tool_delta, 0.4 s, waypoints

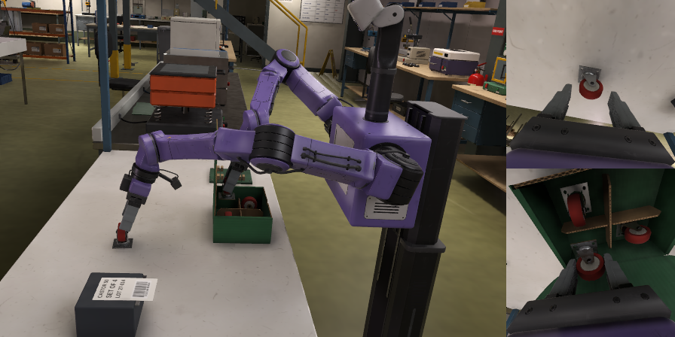R -41 514 1290, -34 94 -3, 8 0 -100, 49. L -295 548 1087, -33 94 -6, 17 0 -99, 68. Base. Camera 626, 2 33 94, 100 -7 0

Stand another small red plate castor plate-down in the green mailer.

R521499561500500500490 L500500536500500500500
